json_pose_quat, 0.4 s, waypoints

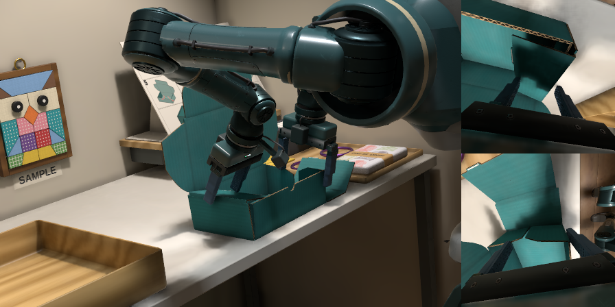R 451 -140 847, 23 1 -97, -97 -1 -23, 110. L 485 82 867, 52 0 -85, -2 100 -1, 70. Base. Camera -504 1079 1273, 67 -70 -23, -74 -67 -12
{"right": {"position": [0.451, -0.140, 0.847], "rotation": [0.086, -0.708, 0.697, -0.078], "gripper": 0.110}, "left": {"position": [0.485, 0.082, 0.867], "rotation": [0.272, -0.012, 0.962, -0.002], "gripper": 0.070}, "base": [0.000, 0.000, 0.000]}

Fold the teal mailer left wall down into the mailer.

{"right": {"position": [0.448, -0.141, 0.835], "rotation": [0.066, -0.708, 0.701, -0.062]}, "left": {"position": [0.486, 0.077, 0.842], "rotation": [0.272, -0.011, 0.962, -0.002], "gripper": 0.029}, "base": [-0.001, 0.000, 0.000]}
